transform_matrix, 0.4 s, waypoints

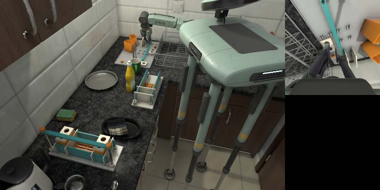R 818 189 116, 23 -18 -96, 74 67 5, 16. Base. Camera -719 579 907, 74 -17 -65, -22 -98 0
matrix: -0.634 0.738 0.230 0.818 0.717 0.673 -0.183 0.189 -0.290 0.049 -0.956 0.116; gripper: 0.016
base: 0.000 0.000 0.000

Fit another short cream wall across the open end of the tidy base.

matrix: -0.825 0.453 0.338 0.979 0.421 0.892 -0.167 0.149 -0.377 0.004 -0.926 0.112
